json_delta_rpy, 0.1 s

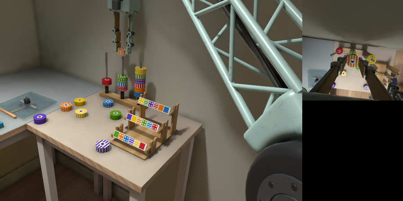R 839 -644 283, 0 0 -100, -100 -1 0, 50. Base. Camera 100 252 596, 48 -76 -44, -83 -56 7

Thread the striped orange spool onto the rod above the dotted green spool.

{"arm": {"position": {"x": 0.3, "y": -0.3, "z": -2.3}, "grip": 0.26}}
